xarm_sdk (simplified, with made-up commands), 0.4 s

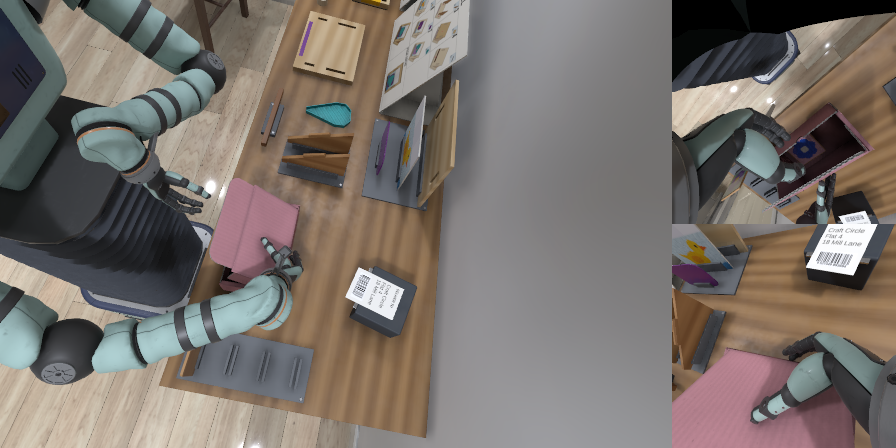R 515 -43 91, -49 74 -46, 72 4 -70, 80, tips 13 -8 104, 18 85 106, 3 86 105. L 343 -7 176, 89 1 -45, 44 17 88, 35, tips 13 -15 104, 18 -63 105, 3 -63 105. Base. Camera 578 -283 840, 6 40 -91, 97 19 14
right.set_servo_cartesian([514.9, -42.8, 90.6, -123.6, -33.4, 53.5])
right.set_gripper_position(848)
right.move_thumb(13.5, -7.7, 104.1)
right.move_index(17.6, 84.8, 105.7)
right.move_middle(3.2, 85.9, 104.9)
left.set_servo_cartesian([342.8, -7.2, 175.6, 116.9, 8.2, 95.0])
left.set_gripper_position(374)
left.move_thumb(12.9, -15.2, 104.2)
left.move_index(17.5, -63.3, 105.4)
left.move_middle(3.0, -63.4, 105.2)
base.move(0.0, 0.0, 0.0)

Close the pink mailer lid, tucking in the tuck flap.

right.set_servo_cartesian([515.0, -43.3, 90.5, -123.7, -33.4, 53.5])
right.set_gripper_position(843)
right.move_thumb(12.8, -7.2, 104.2)
right.move_index(17.7, 85.6, 105.4)
right.move_middle(3.1, 85.7, 105.4)
left.set_servo_cartesian([363.6, -33.5, 198.2, 115.1, 0.0, 93.1])
left.set_gripper_position(377)
left.move_thumb(13.0, -15.6, 104.6)
left.move_middle(3.0, -63.1, 105.1)
base.move(0.1, 0.1, 0.0)
